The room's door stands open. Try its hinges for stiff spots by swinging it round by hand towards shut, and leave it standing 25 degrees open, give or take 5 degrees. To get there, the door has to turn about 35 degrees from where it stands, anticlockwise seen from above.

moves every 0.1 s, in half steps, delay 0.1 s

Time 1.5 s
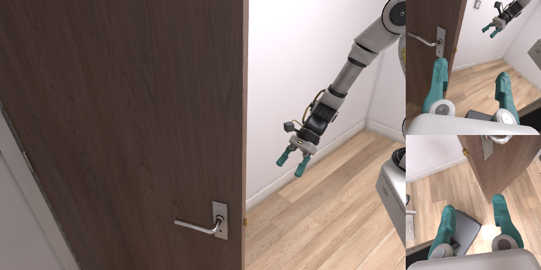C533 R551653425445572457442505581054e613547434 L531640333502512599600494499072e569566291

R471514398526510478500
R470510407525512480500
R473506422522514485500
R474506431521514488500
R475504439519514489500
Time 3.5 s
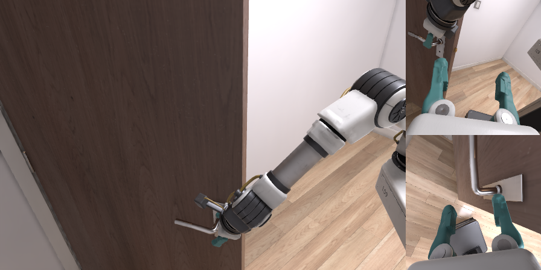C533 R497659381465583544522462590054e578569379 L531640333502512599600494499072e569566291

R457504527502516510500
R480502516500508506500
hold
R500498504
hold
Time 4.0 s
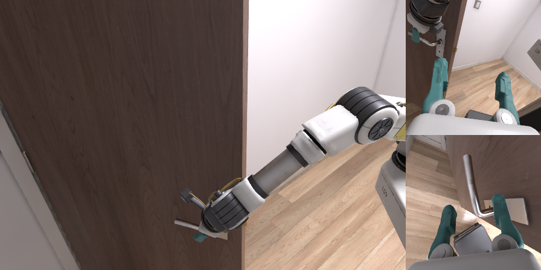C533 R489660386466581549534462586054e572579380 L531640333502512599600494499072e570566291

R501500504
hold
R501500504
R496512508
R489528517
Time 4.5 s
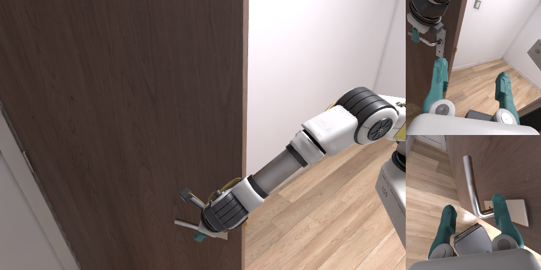C533 R488661386466581548534463586054e572579380 L531640333502512599600494499072e569566291

R482546526
R478552532
R481546528
R490528519
R497512510
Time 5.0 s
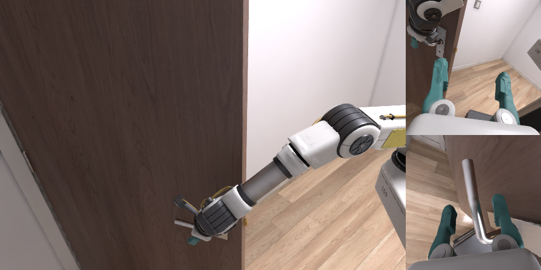C533 R483672392466581549534462586054e567589382 L531640333502512599600494499072e569566291

hold
hold
hold
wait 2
R505496502
R506496504
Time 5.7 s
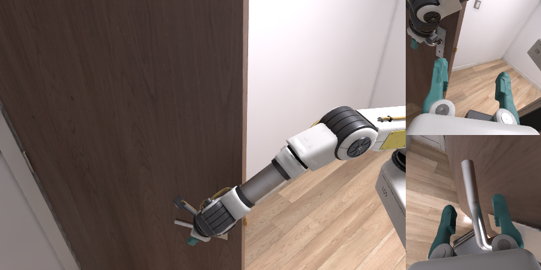C533 R482673392466581548534463586054e567590383 L531640333502512599600494499072e569566291

hold
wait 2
R503498501500500500460
R503498501500500500460
R503498501500500500460
hold
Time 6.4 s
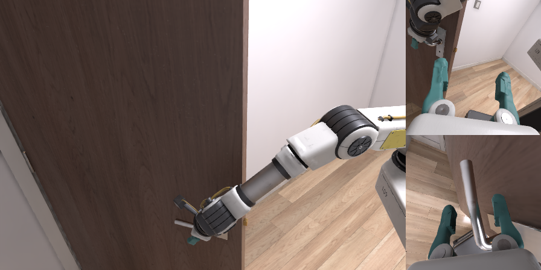C533 R483673393466581548534462586054e567590383 L531640333502512599600494499072e569566291

R503498503500500500460
hold
R504498500
hold
hold
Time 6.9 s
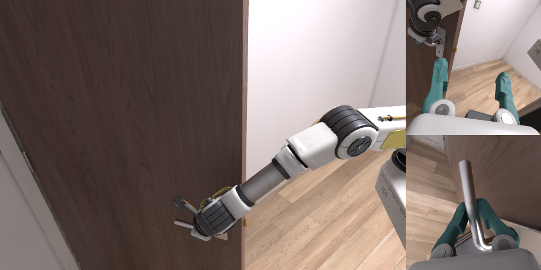C533 R483673393466580549534462586008e567590383 L531640333502512599600494499072e569566291

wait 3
R505498502498498501500
R507498508
R514498520500496500500
R524498542502492499500
R534498568502488499500
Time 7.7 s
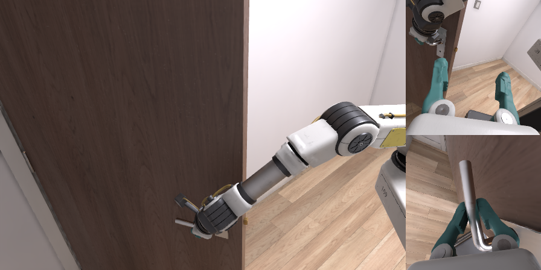C533 R484673395464581547532463587008e567588383 L531640332502512599600494499072e570566291

R541498594502486499500
R543496606504484499500
R541496611504484499500
R536496608502484499500
R532496610504484499500
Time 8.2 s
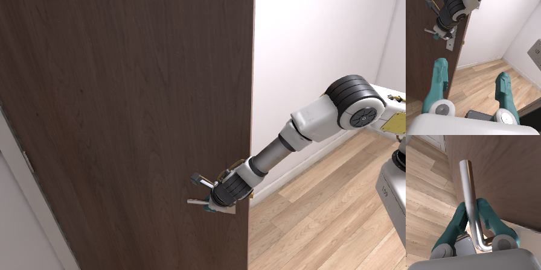C533 R492673418458580543518461590008e570577389 L531640333502512599600494499072e569566291

R528496609504484499500
R526496610504484500500
R521496609503484501500
R517496609503484501500
R513496610503482501500
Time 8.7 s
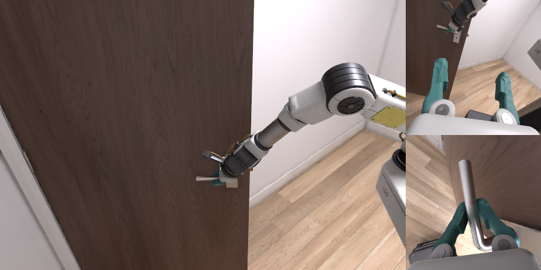C533 R498673444452579537504460591007e570574398 L531640333502512599600494499072e569566291

R509496612503482501500e497508578
R505496611504482500500e505506599
R502496610504484500500e514510606
R497496608503484501500e509524582
R494496605503484501500e500540558
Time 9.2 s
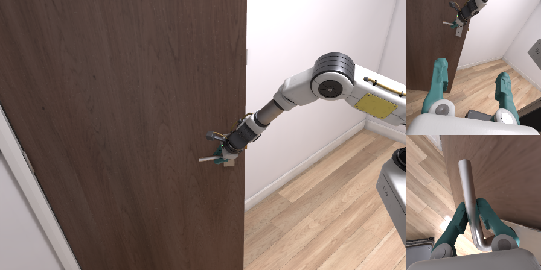C533 R499673472446578531489457590007e570576419 L531640333502512599600494499072e569566291

R492496593502484499500
R492496571503488501500
R495494549503492501500
R497494527
R500494511
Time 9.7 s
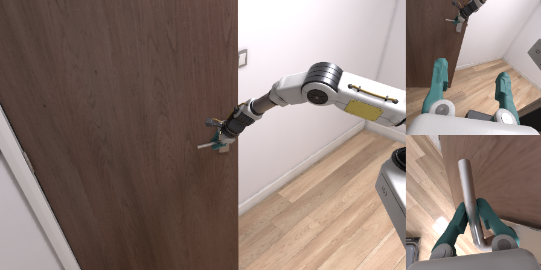C533 R497673492443578525479457588007e570586431 L531640333502512599600494499072e569566291

R502494499501500502500
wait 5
R501492497
hold
hold
hold
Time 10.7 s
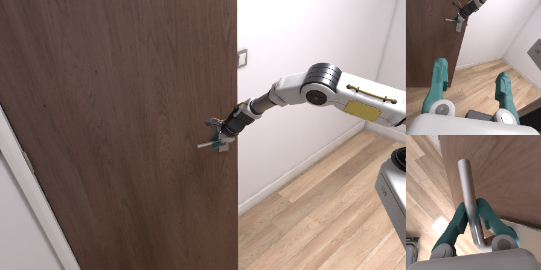C533 R497673492443578525479457588007e570586431 L531640333502512599600494499072e570566291

R502492495501500502540
R502492495501500502540
R503492497501500502540
R501492497500500500540
R504498499500500500531
hold
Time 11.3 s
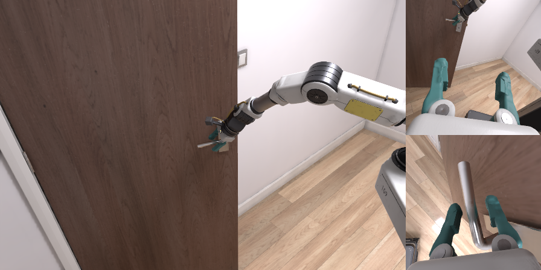C533 R497672492443578525479456587047e570586431 L531640333502512599600494499072e569566291

hold
hold
hold
hold
R504496499
R509492495
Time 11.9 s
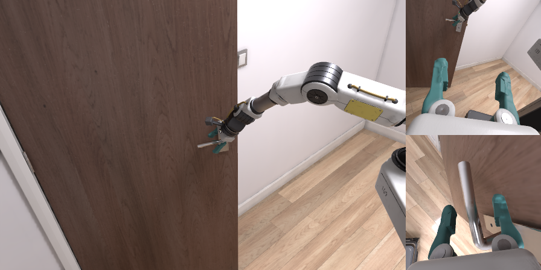C533 R497672492443578525479456587054e570586431 L531640333502512599600494499072e569566291

R517480489
R533460479
R547442466
R557434447
R560434437
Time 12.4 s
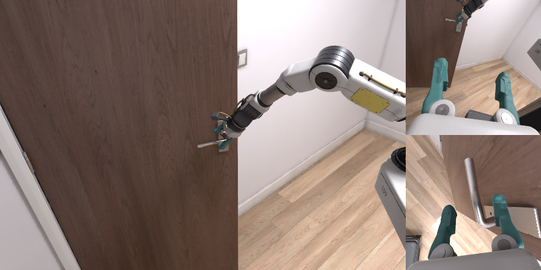C533 R504663487442577526479456587054e574575429 L531640333502512599600494499072e569566291

R559440435
R549450443
R533468462
R518484480
hold
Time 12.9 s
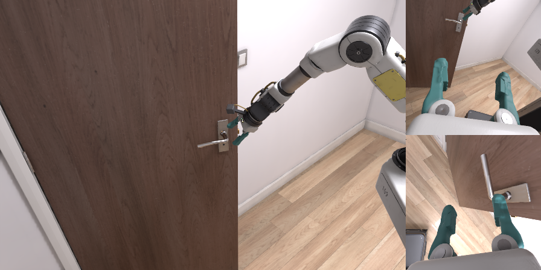C533 R515651474442577526479456587054e585557421 L531640333502512599600494499072e569566291

hold
hold
R504498499
hold
hold
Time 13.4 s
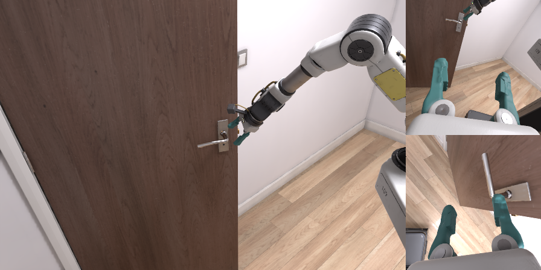C533 R515651474442578525479456587054e585556420 L531640333502512599600494499072e569566291

R502500499
R502502499
hold
hold
hold
hold
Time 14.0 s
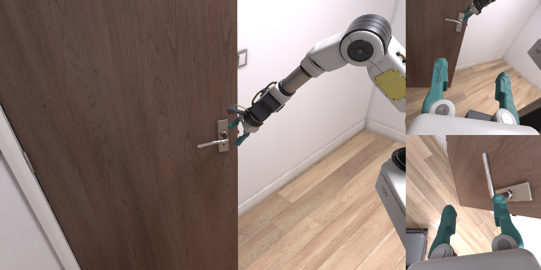C533 R515651474443578525479456587054e585556420 L531640333502512599600494499072e569566291

hold
hold
hold
hold
hold
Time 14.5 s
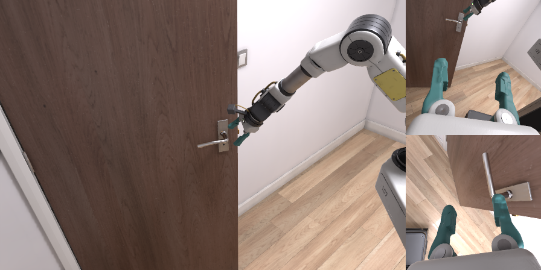C533 R515651474443578525479456587054e585556420 L531640333502512599600494499072e569566291

hold
hold
hold
hold
hold
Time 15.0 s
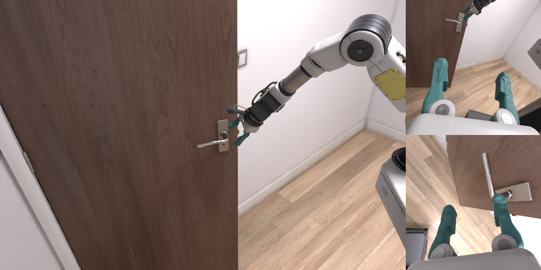C533 R515651474443578525479456587054e585556420 L531640333502512599600494499072e569566291

done
